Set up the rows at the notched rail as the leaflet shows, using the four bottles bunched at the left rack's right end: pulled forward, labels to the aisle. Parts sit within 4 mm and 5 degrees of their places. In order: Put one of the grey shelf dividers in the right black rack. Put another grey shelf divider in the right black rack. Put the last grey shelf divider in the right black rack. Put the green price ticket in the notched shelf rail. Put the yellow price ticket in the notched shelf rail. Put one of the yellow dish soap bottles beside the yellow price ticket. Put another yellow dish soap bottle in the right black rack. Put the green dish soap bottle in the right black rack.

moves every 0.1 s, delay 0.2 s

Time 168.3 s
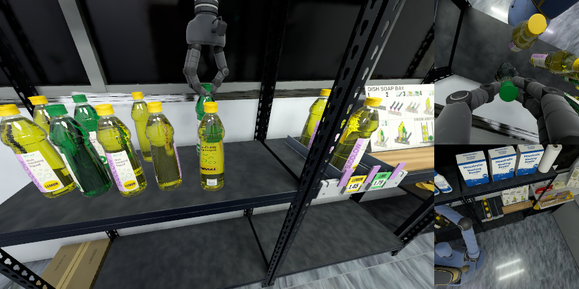C529 R492516365497600498412497452020t500478676i515520677m485522678e568436276 E514529

R538495480500498500500e533496479
R535495476500496499500e530496477
R530495471499494499500e528496474
R525495466499491500500e527496471
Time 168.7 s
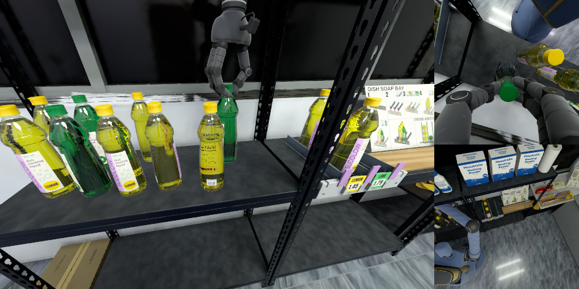C529 R509516358497600499413497450020t500478676i515520677m485522678e584434267 E514529

R521495461499488500500e526496468
R516494457500484499500e523495466
R511493455500480499500e519495465
R508491456499477500500e515495464
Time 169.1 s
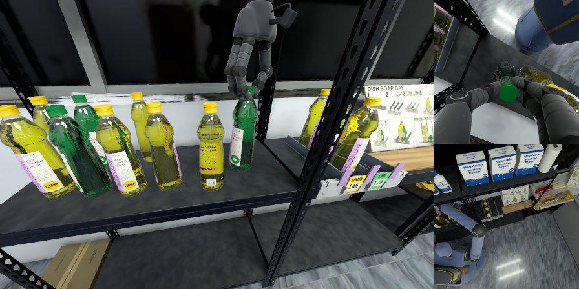C529 R520516343497600498422497438020t500478676i515520677m485522678e596433253 E514529

R507490458499476500500e512495463
R506489461499473500500e513498471
R505488462499471500500e514501477
R505488464499470500500e510499473
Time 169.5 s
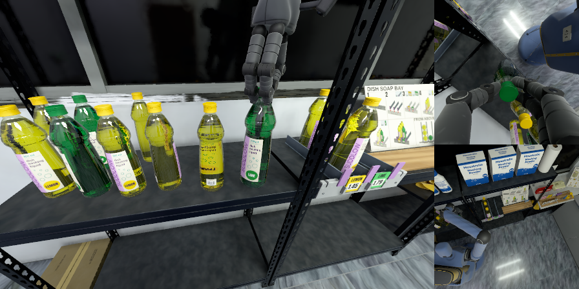C529 R524514325498600498447497415020t500478676i515520677m485522678e603431239 E514529

R504488462499469500500e505496467
R502488460499469500500e509499471
R501490460499471500500e515504482
R502493463499474500500e517507489
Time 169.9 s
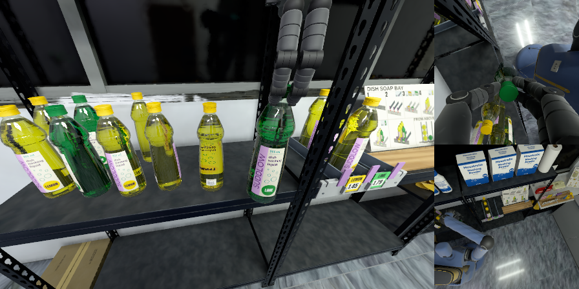C529 R527510309499600497489497401020t500478676i515520677m485522678e608432227 E514529

R501494465499477499500e516507491
R500494470499481499500e513506493
R499495476499485500500
R498495484498490500500
